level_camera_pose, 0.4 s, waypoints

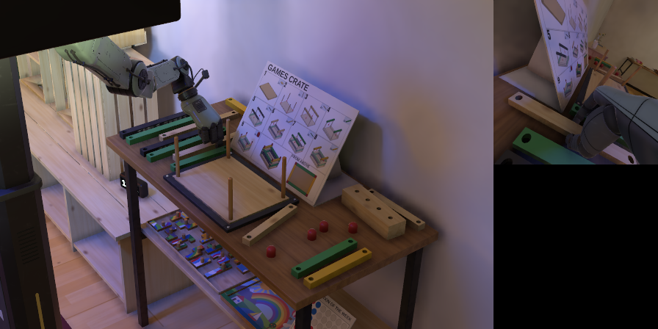R -102 1269 2219, 14 98 10, 58 0 -82, 9, tips 19 36 148, 21 75 150, 8 53 80, -13 49 72. Base. Camera 1289, 0 52 85, 100 0 0
R474817805514598510558500418009t500500500i500500500m500500500r500500500 B500500500

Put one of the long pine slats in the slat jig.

R475809805514598511562500421000t502521493i503480493m500501496r500501496
